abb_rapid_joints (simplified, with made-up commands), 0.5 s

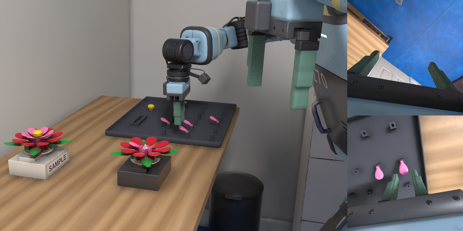R joints 84 66 -72 116 77 -87 65, 416 -329 60, -4 2 -100, 27 96 1, 30. L joints 131 77 -72 130 -64 113 -107, 321 345 331, 1 0 -100, -25 97 0, 110. Torso joints 433. Base. Camera 475 902 470, -3 -95 -31, -100 3 2
T_ROB_R: MoveAbsJ [83.8,65.9,-72.0,116.1,77.4,-87.3,64.6], v10, fine, tool0;
T_ROB_R: g_MoveTo 29.6;
T_ROB_L: MoveAbsJ [130.6,76.6,-72.0,129.6,-64.0,112.9,-106.7], v10, fine, tool0;
T_ROB_L: g_MoveTo 110.0;
Set_torso [432.6];
Set_base [0.0,0.0,0.0];

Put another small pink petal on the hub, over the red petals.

T_ROB_R: MoveAbsJ [82.9,65.9,-72.3,115.5,76.8,-86.4,64.0], v10, fine, tool0;
T_ROB_L: MoveAbsJ [130.6,76.5,-72.0,129.6,-64.0,113.0,-106.7], v10, fine, tool0;
